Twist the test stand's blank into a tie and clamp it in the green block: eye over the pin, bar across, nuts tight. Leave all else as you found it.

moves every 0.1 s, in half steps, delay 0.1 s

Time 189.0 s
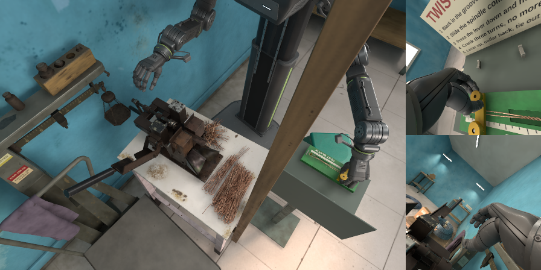C560 R447659393465574443461433437035t512515605i518563606m503563605r490564602l477565592e495667499 L618711330504599511530489595019t514477604i520446605m505446604r492466549l482467545e634648418

L499500502499646502500t498485496m500505498r500499499
L499498502499648502500
L499498502499648504500t499484495i499508498m500506498l500499500
L498498501499648504500e506438374
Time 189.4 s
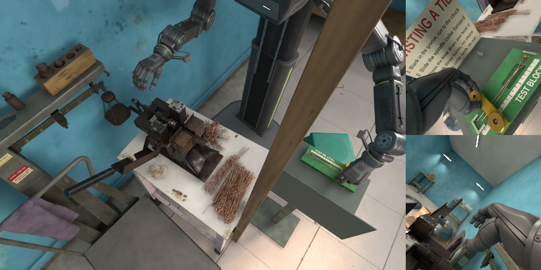C560 R447659393465574443461433437035t512515605i518563606m503563605r490564602l477565592e495667499 L618711330510599505590489541019t512477604i520446605m505445604r492465548l482466543e640639402

L498498501499640502500t499487496i499506498m500505498r499499499e503418365
L500498500501602502500t500495499i500501500m500501500r500500499e500426392
L502496499500552500500t500499500i500498500m500498500r500501500l500501500
L499496498500478500500t499500500i500498500m500497500r500501501e514478498
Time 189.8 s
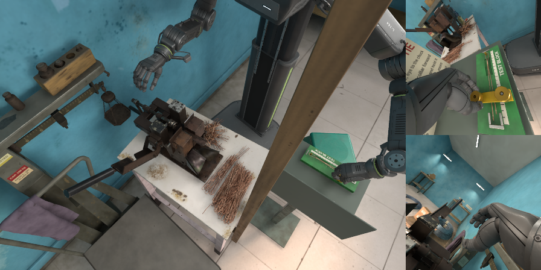C560 R447659393465574443461433437035t512515605i518563606m503563605r490564602l477565592e495667499 L618711330510599497595490472020t513479604i520447605m505446604r492465547l482465543e641628385

L499496498500416500500t499501500i500498500m500497500
L500496500500376500500t499502500i500498500m500497501
L502496501500358500500t500504500i500495500m500495501r500500501l500500501
L502496501500354500500i500495500r500500503l501501503e532498587
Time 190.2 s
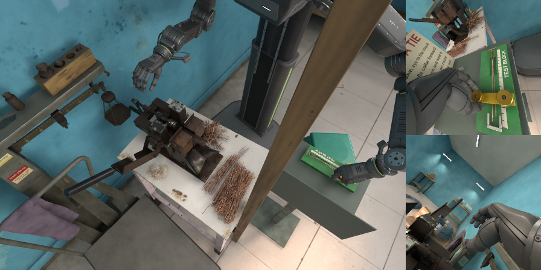C560 R447659393465574443461433437035t512515605i518563606m503563605r490564602l477565592e494667499 L618711330511599502598489515026t512481605i520444605m505442605r492466548l482466543e646627394

L502494499498354501500i500496500r500501503l500501502e509534603
L500494500498354501500i500498500r500500505l501501505e480570611
L501496498496354501500
L503496497496352499500i500499500e416620597
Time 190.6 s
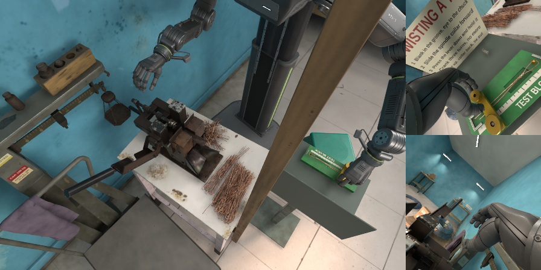C560 R447659393465574443461433437035t512515605i518563606m503563605r490564602l477565592e495667499 L618711330506599511555488583033t512484605i520439605m505439605r492467553l482467548e646635411

L504498499498352499500m501499500r500500502l500500501e397622573
L504498499498350499500l500500501
L504500501499354496500t500499500
L502500501499368496500
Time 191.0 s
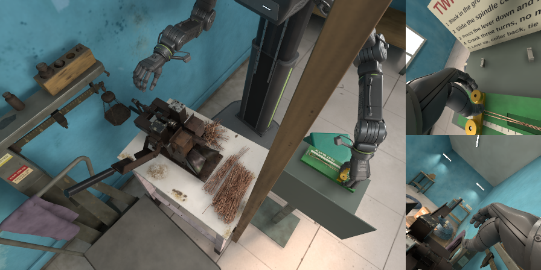C560 R447659393465574443461433437035t512515605i518563606m503563605r490564602l477565592e495667499 L619710330496599511475488596034t512484605i520438605m506438605r492466555l482468550e627654421

L501500504501384496500
L502496501499396496500t500497500i500502500m500502500e348564466
L502496501499402498500t500495500i500504500m500505500e279562448
L499500504502406499500t500495500i500504500e244542426
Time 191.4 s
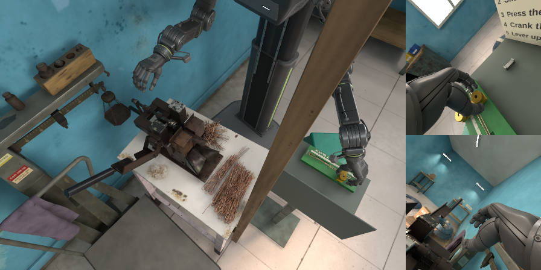C560 R447659393465574443461433437035t512515605i518563606m503563605r490564602l477565592e495667499 L620710329491599505421490560032t512483605i520439605m506439605r492466555l482468550e603666416

L492504510504408499500t502498499i500504500m500505500e264508406
L490506511506428498500t503497499i500504500m500505500e337486418
L492506508506454498500i500504500e409484446
Lt501494500i499500500m499500500e460490475
